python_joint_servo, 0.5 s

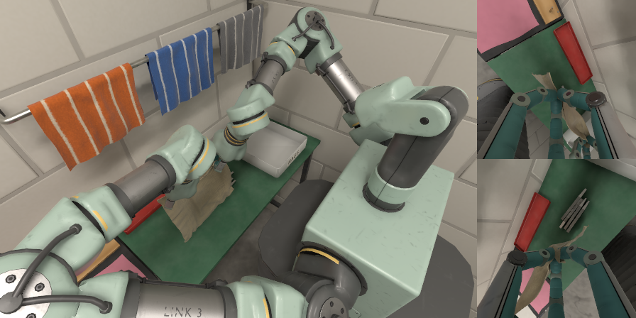R joints 127 11 -103 121 -115 91 82, 429 5 1087, 47 -1 -88, -88 0 -47, 1, tips 0 -8 143, 8 4 143, -8 4 143. L joints 134 43 -109 134 -114 91 62, 429 174 1110, 46 -1 -89, 89 0 46, 0, tips 0 9 143, 5 -3 142, -5 -3 141. Torso joints 346. Base. Camera 49 362 1625, 45 -53 -72, -78 -62 -3
right.servo_j([2.211, 0.199, -1.792, 2.120, -2.014, 1.595, 1.426])
right.gripper.move(0.001)
right.move_thumb(0.000, -0.008, 0.143)
right.move_index(0.008, 0.004, 0.143)
right.move_middle(-0.008, 0.004, 0.143)
left.servo_j([2.333, 0.749, -1.899, 2.343, -1.989, 1.583, 1.087])
left.gripper.move(0.000)
left.move_thumb(0.000, 0.009, 0.143)
left.move_index(0.005, -0.003, 0.142)
left.move_middle(-0.005, -0.003, 0.141)
torso.move(0.346)
base.move(0.000, 0.000, 0.000)

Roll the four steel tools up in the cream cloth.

right.servo_j([2.196, 0.095, -1.826, 2.016, -2.103, 1.580, 1.453])
right.gripper.move(0.027)
right.move_thumb(0.000, 0.014, 0.127)
right.move_index(-0.022, -0.012, 0.116)
right.move_middle(0.021, -0.012, 0.116)
left.servo_j([2.330, 0.855, -1.962, 2.335, -2.113, 1.552, 1.010])
left.gripper.move(0.027)
left.move_thumb(0.000, -0.014, 0.127)
left.move_index(-0.022, 0.012, 0.117)
left.move_middle(0.021, 0.012, 0.117)
